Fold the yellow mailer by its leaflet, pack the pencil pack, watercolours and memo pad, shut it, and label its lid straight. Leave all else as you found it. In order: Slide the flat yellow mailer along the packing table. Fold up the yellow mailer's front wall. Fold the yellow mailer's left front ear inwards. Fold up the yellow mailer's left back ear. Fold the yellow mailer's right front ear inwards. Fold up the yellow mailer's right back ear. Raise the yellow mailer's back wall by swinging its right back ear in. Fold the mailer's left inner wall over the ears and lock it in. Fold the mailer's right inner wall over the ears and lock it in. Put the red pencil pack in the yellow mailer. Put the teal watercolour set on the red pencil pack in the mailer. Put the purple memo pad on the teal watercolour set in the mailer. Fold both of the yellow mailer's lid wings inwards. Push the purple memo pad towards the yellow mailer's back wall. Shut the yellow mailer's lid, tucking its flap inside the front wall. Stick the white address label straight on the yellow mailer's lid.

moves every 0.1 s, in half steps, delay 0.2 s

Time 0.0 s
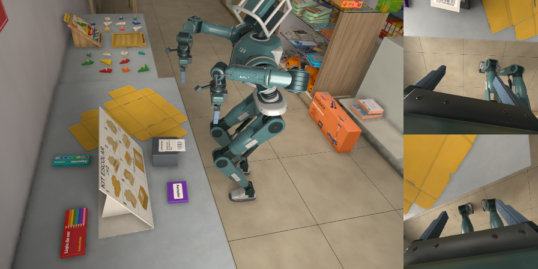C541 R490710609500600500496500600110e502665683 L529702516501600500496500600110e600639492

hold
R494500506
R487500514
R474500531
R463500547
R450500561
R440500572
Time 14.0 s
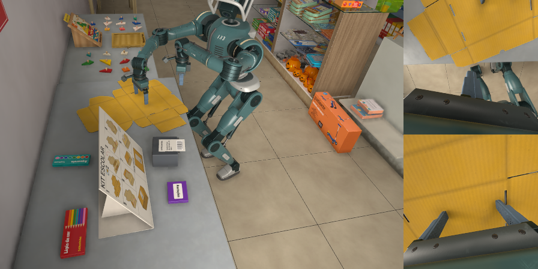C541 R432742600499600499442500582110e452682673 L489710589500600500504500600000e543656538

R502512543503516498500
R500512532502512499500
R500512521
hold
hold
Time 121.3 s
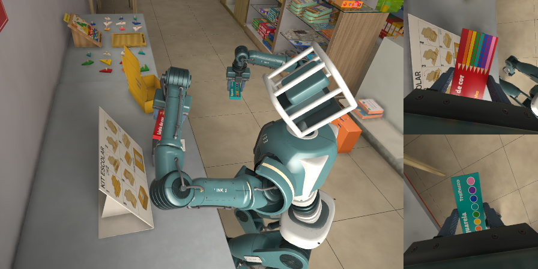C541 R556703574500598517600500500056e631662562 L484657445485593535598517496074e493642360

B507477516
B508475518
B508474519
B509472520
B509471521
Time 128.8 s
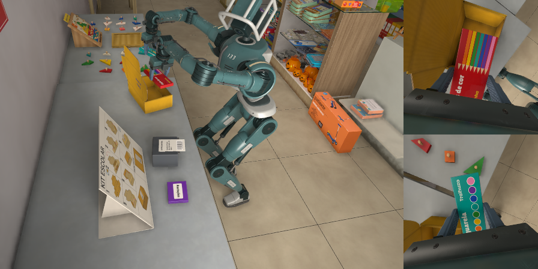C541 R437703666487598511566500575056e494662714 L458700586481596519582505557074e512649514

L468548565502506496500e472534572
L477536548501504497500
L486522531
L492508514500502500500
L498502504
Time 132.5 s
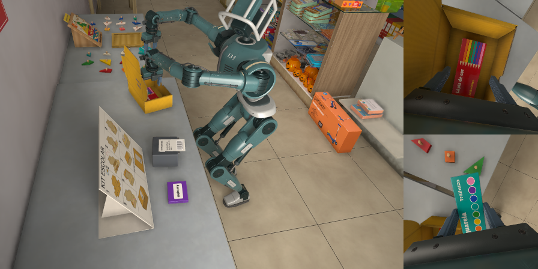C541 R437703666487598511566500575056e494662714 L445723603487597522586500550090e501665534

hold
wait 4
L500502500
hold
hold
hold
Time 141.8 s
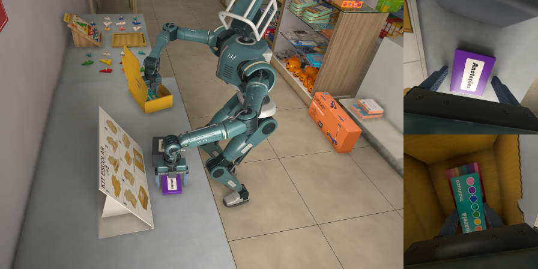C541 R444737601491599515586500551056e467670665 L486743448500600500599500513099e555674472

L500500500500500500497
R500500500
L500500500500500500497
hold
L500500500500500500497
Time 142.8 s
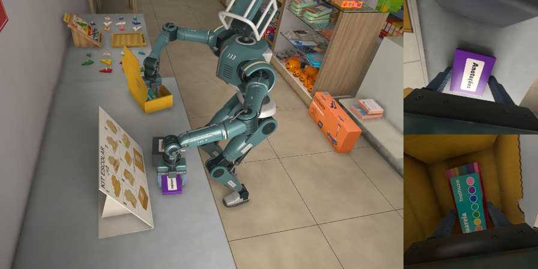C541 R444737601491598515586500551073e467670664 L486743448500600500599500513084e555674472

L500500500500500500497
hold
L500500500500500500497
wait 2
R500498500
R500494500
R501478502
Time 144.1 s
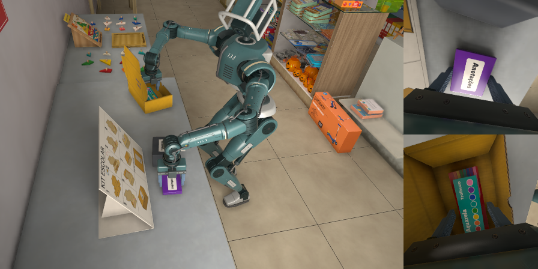C541 R445728601491598515586500551073e468666666 L486743448500600500599500513078e555674472

R501474502
hold
hold
hold
hold
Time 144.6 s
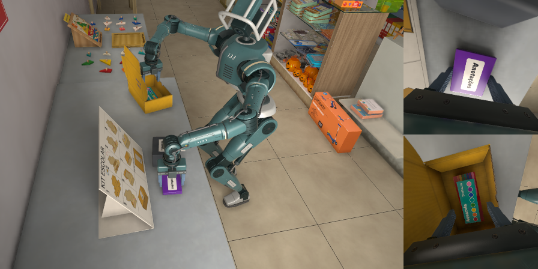C541 R446716602491598515586500551073e469659667 L486743448500600500599500513078e555674472

hold
R501500502
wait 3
R505496504498500501497 L500486500
R508490509e501498506 L500470500e504482500
R514480517500500500497e506488518 L501444502
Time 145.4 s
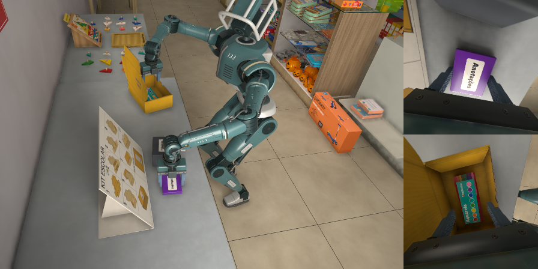C541 R446717602491598515586500551073e469659667 L486743448500600500599500513078e555674472

R520472523499500498500 L501424502
R519466528494502497497 L503414505500498500500
R515464533490504494500 L505414513
R507464535483506491497 L508424530500494500500
R500462537476508491500 L512438549500490500500
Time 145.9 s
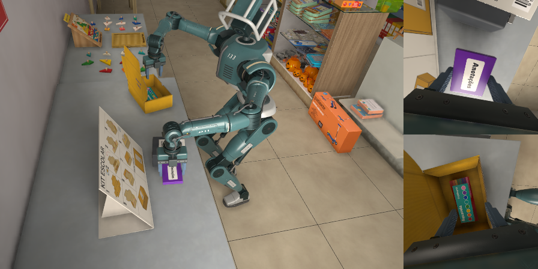C541 R450710608492599512586501551064e471657674 L487726449500600499599500514078e557668472

R495464535472510488497 L517452562500488500500
R495468531475510489500 L520464567500488500500
R495478524481506490497 L515476554502488499500
R497484515487504494500 L509486536502492499500
R497492506494502497497 L504494519
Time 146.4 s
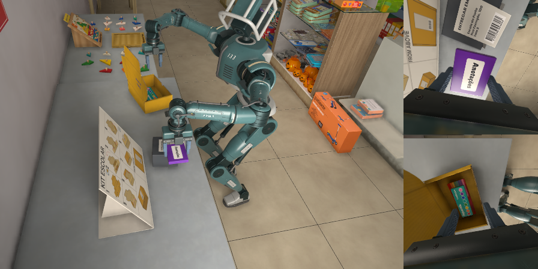C541 R450700617502600491590502544055e476658690 L490712463500600499597500523078e564664471

R498498501
R500502500500500500497
L500500500
R500500500500500500497
hold
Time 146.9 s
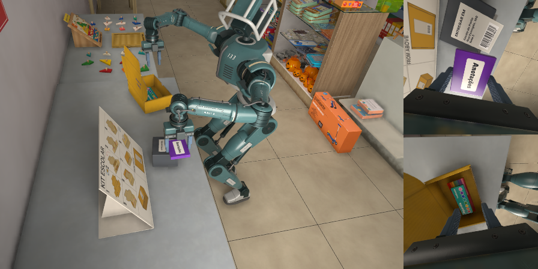C541 R449699618504599486591502542049e478659693 L491710466500600500597500526078e565664470

R500500500500500500497
B500498501
R500500500500500500497 B499494503
B498490505
B497486507
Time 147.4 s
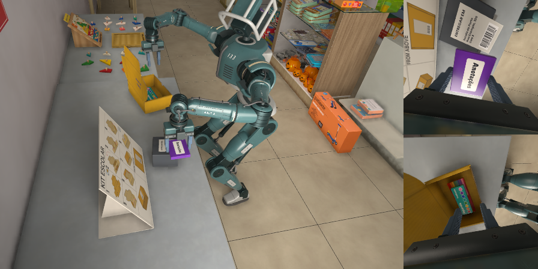C541 R449699618504599486590502543040e478659693 L492710467500600500597500526078e565664471

B496482508
B495478510
B495475512
B495472514
B494469515
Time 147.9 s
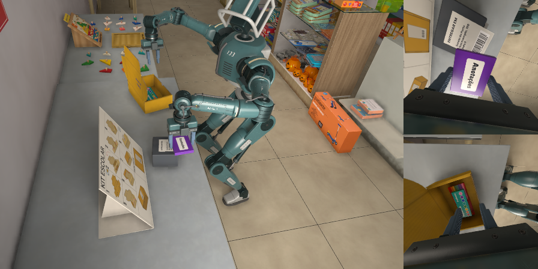C541 R448699624505599486589502545040e475659699 L495710474500600500596500529078e568664479

B494467516
B493465517
B493463517
B493462518
B493462518
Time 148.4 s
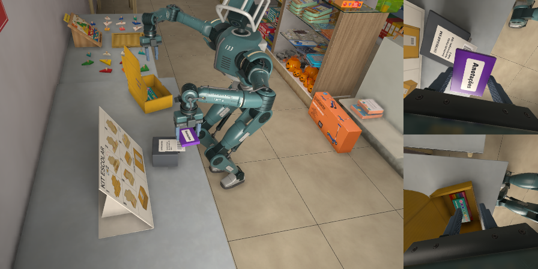C541 R445699634506599487586502551040e467659710 L501710487500600500594500534078e574664496

B493462519
B493462518
B493462518
B493463517
B493465517
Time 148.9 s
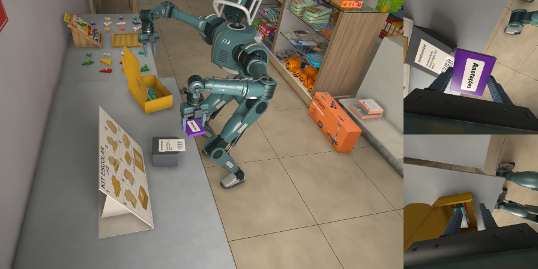C541 R440699646506599487583502556040e458659724 L506710503500600500591500541078e578664517

B493468516
B494470514
B495473513
B496476511
B496480510
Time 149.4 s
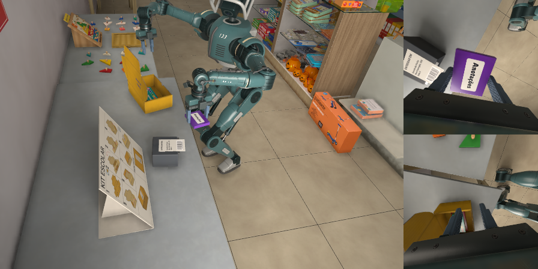C541 R436699656507599487579502561040e448659735 L510710518500600500589500546078e582664536

B496483508
B497487506
B498491504
hold
hold
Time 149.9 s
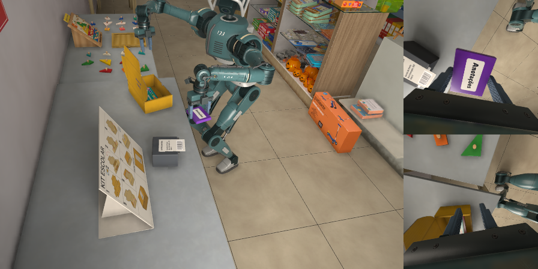C541 R434699662508599487577502564040e443659741 L512710525500600500587500549078e583664547

hold
L491500512
L480500525
L466500545
L454502561
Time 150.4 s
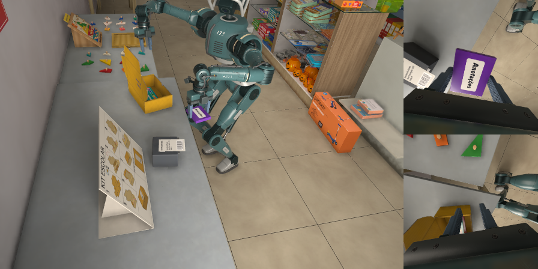C541 R434699662508599488577502564040e442659742 L511710527500600500587500549078e583664548

L443502573
L438502577e451488503
L438502580501500502500e447486505
L439502582e442486508
L439502582
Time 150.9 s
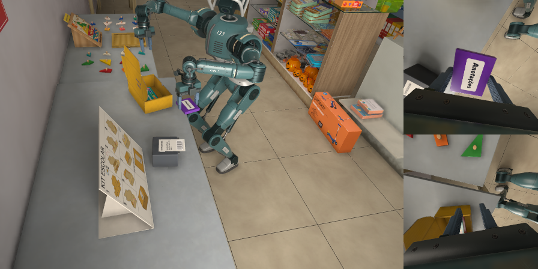C541 R433699662508599488577502564040e442659742 L497711545500600500587500549078e573662548

L439500582
L439502582
L438504580
L438504580501498502500e428490528
L438504580
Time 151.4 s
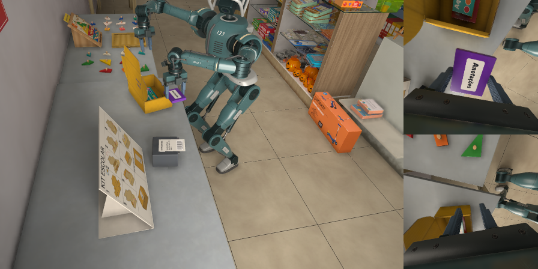C541 R433699662508599488577502564040e442659742 L480712566500600500587500549078e555660551

L438504580
L438506580
L437506578e429496548
L438506577
L442504575
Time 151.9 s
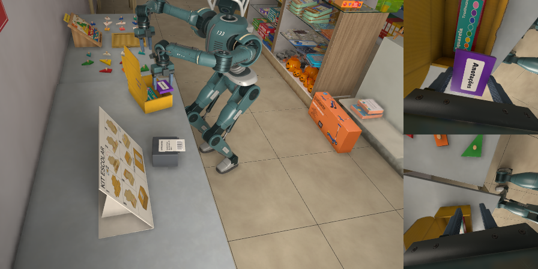C541 R433699662508599488577502564040e442659742 L463713588500600500587500550078e535659560

L449506567
L462504550
L475502533
L488500516
L496500505
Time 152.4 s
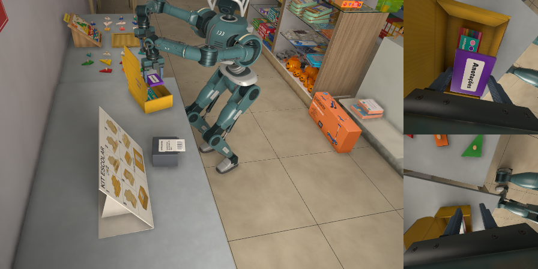C541 R433699662508599488577502564040e442659742 L450715604500600500587500550078e519659574

hold
hold
L495512496
L489526493
L484542493e489516509
L484554493e489520509
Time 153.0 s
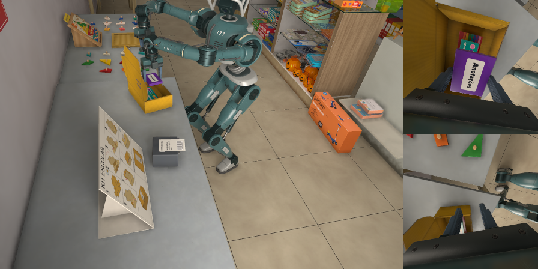C541 R433699662508599487577502564040e442659742 L448715605499600500587501550078e517660576

L487562494
L493560495500498500500
L497546499
L500532500500500500500
L500520500
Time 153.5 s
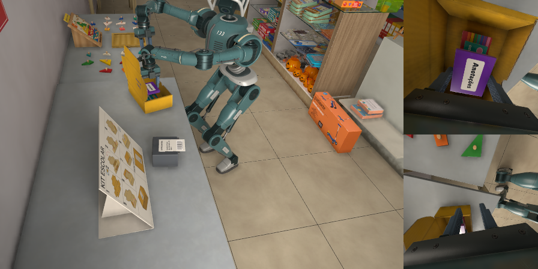C541 R433699662508599488577502564040e442659742 L445730603500600500586500550078e514667577

L500512500
L499504498
hold
hold
L500500500
hold
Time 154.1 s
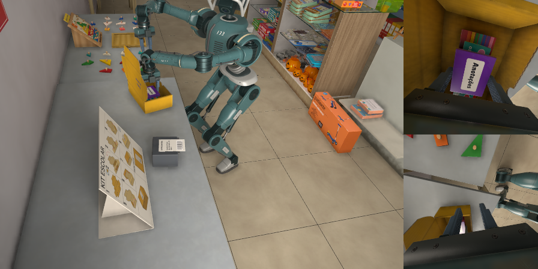C541 R434699662508599487577502564040e442659742 L445735604500600500586500550078e514670578

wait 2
L500502500500500500516
hold
L500504500
hold
L500500500
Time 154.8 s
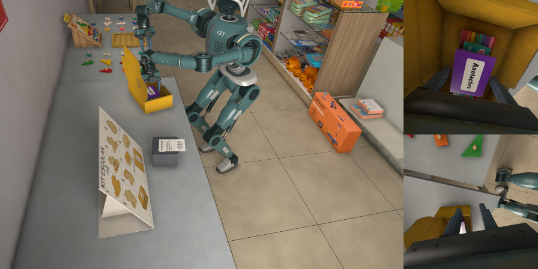C541 R433699662508599488577502564040e442659742 L445735604500600500586500550094e514670578

hold
L500492500
L501482502
L503466501
L504444502
L506434503
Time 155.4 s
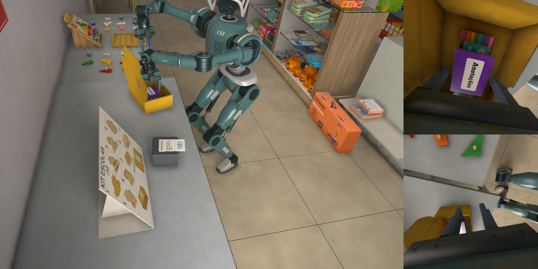C541 R433699662508599488577502564040e442659742 L445733604500600500586500550094e514669578

L505444504
L504464502
L503484501
L500496500
hold
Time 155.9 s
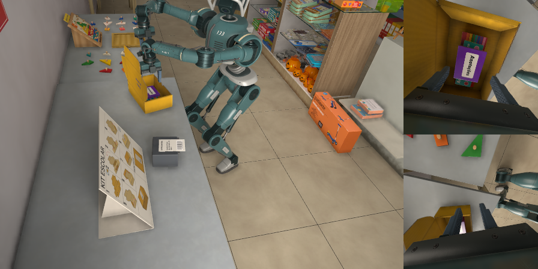C541 R433699662508599487577502564040e442659742 L446720604500600500586500550094e515663577

hold
R486496487496500498500 L511492487504498502460e515492482
R471492473493500495500 L524480470506496503460e535484464
R451486455487500494500 L540468449510494506460
R436482442483498491500 L550462439513494506460
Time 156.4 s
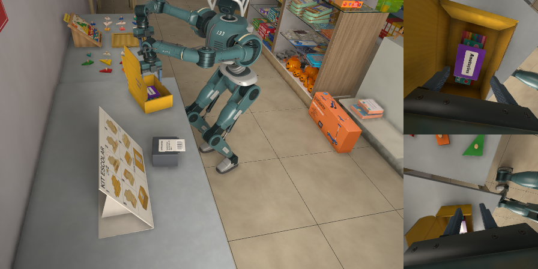C541 R431698660509599486577502564040e442659741 L447718603499600502586500551088e517662576

R431480436482500489500 L555454431515492505466
R430482434481504490500 L556454428515492505500
R428486435478512490500 L549456425515492505500e572496453
R427488438478518490500 L538460422515492505500e565496465
R440492452481520490500 L522462418516492507500e550498475
